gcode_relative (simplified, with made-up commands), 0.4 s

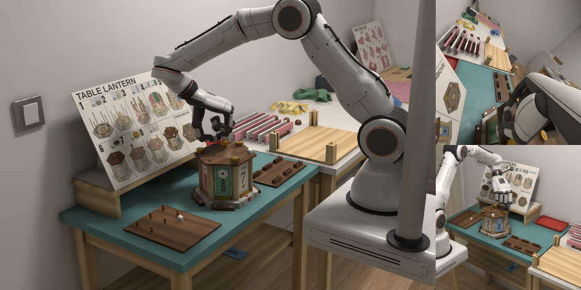R 606 -27 159, -3 -5 -100, -50 -86 5, 2, tips 24 48 155, 26 80 156, 9 62 95, -14 59 84, -31 58 76. Base. Camera -338 1160 720, 58 -73 -35, -79 -61 -3

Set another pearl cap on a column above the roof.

G91 G1 X-1.2 Y-0.8 Z-4.5 A0.0 B0.0 C0.0 S0.0
